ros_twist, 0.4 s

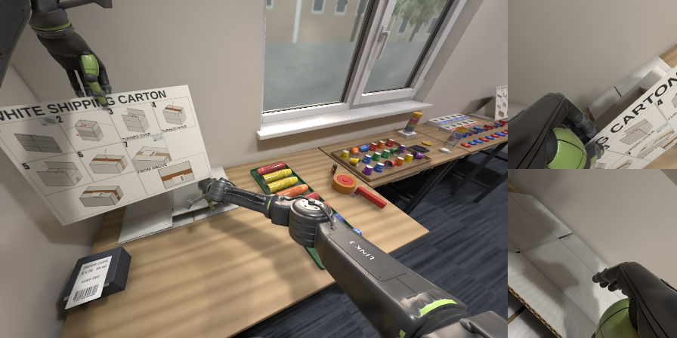R 635 159 63, 26 13 -96, 83 47 29, 96, tips 15 -17 121, 21 105 124, 4 106 125, -13 107 122, -28 103 103. L 575 330 493, -27 -8 -96, -91 -29 28, 0, tips 15 -38 123, 21 -50 125, 4 -50 125, -13 -48 122, -27 -48 109. Base. Head -5 38. Camera 105 -7 618, 79 -6 -61, -8 -100 0

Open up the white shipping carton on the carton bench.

right_twist: {linear: {x: 0.035, y: 0.009, z: 0.062}, angular: {x: 0.31, y: -0.54, z: 0.01}}
right_gripper: {position: 0.075}
right_thumb: {thumb_x: -0.003, thumb_y: -0.002, thumb_z: -0.001}
right_index: {index_x: 0.000, index_y: 0.000, index_z: 0.000}
right_middle: {middle_x: 0.000, middle_y: 0.000, middle_z: 0.000}
right_ring: {ring_x: 0.000, ring_y: 0.000, ring_z: 0.000}
right_little: {little_x: 0.000, little_y: 0.000, little_z: 0.000}
left_twist: {linear: {x: -0.002, y: -0.001, z: 0.001}, angular: {x: 0.00, y: -0.01, z: 0.00}}
left_gripper: {position: 0.000}
left_thumb: {thumb_x: 0.000, thumb_y: 0.000, thumb_z: 0.000}
left_index: {index_x: 0.000, index_y: 0.000, index_z: 0.000}
left_middle: {middle_x: 0.000, middle_y: 0.000, middle_z: 0.000}
left_ring: {ring_x: 0.000, ring_y: 0.000, ring_z: 0.000}
left_little: {little_x: 0.000, little_y: 0.000, little_z: 0.000}
cmd_vel: {linear: {x: 0.000, y: 0.000}, angular: {z: 0.000}}
head: {pan: 0.00, tilt: 0.00}
